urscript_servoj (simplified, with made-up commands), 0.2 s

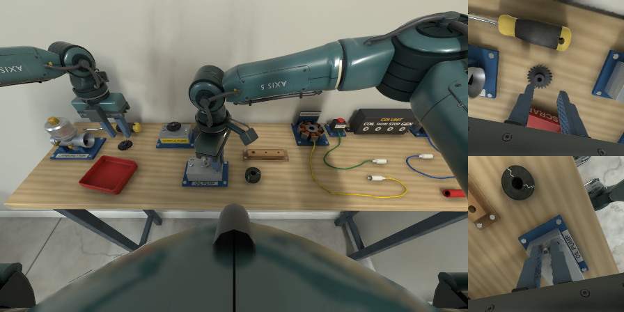R joints 99 7 -104 94 -82 77 12, 403 42 957, 0 -1 -100, -96 29 0, 15. L joints 108 52 -120 85 -77 76 -152, 511 341 961, -1 -1 -100, -1 -100 1, 34. Torso joints 412. Base. Head 0 50. Camera 106 0 1335, 64 0 -77, 0 -100 0
right: servoj([1.7319, 0.1171, -1.8174, 1.6352, -1.4234, 1.3420, 0.2031])
right: rq_move(221)
left: servoj([1.8874, 0.9128, -2.1026, 1.4883, -1.3421, 1.3179, -2.6615])
left: rq_move(176)
set_torso([0.412])
set_base([0.000, 0.000, 0.0000])
set_head([0.0008, 0.8718])

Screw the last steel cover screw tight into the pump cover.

right: servoj([1.7153, 0.1236, -1.8003, 1.6351, -1.4365, 1.3551, -0.2712])
